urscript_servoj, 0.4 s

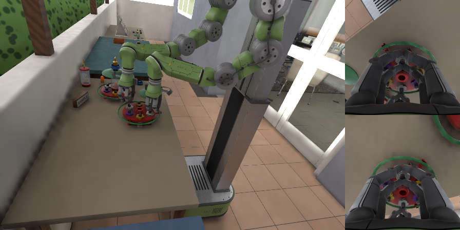R joints -17 12 39 39 150 104 -76, 560 -36 92, 4 6 -100, -49 -87 -7, 0, tips 18 -7 146, 18 6 146, -18 6 146, -18 -7 146. L joints -21 -18 50 64 45 -120 -57, 422 47 92, -4 -6 -100, 49 87 -7, 0, tips 18 6 146, 18 -7 146, -18 -6 145, -18 7 146. Torso joints 841. Base. Camera 544 878 611, -22 -81 -54, -97 18 13
servoj([-0.3042, 0.2011, 0.6828, 0.6725, 2.6149, 1.8173, -1.3288]) # right
rq_move(255) # right
set_thumb([0.018, -0.007, 0.146]) # right
set_index([0.018, 0.006, 0.146]) # right
set_middle([-0.018, 0.006, 0.146]) # right
set_ring([-0.018, -0.007, 0.146]) # right
servoj([-0.3688, -0.3196, 0.8786, 1.1251, 0.7854, -2.0903, -0.9950]) # left
rq_move(255) # left
set_thumb([0.018, 0.006, 0.146]) # left
set_index([0.018, -0.007, 0.146]) # left
set_middle([-0.018, -0.006, 0.145]) # left
set_ring([-0.018, 0.007, 0.146]) # left
set_torso([0.841])
set_base([0.000, 0.000, 0.0000])

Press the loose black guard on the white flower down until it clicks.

servoj([-0.3012, 0.2365, 0.6339, 0.6484, 2.6388, 1.7693, -1.3103]) # right
set_thumb([0.018, -0.005, 0.145]) # right
set_index([0.018, 0.002, 0.145]) # right
set_middle([-0.018, 0.003, 0.144]) # right
set_ring([-0.018, -0.004, 0.144]) # right
servoj([-0.3677, -0.2832, 0.8223, 1.0967, 0.7484, -2.0224, -1.0380]) # left
set_thumb([0.018, 0.004, 0.145]) # left
set_index([0.018, -0.004, 0.144]) # left
set_middle([-0.018, -0.003, 0.145]) # left
set_ring([-0.018, 0.003, 0.145]) # left
set_base([0.000, 0.000, -0.0005])
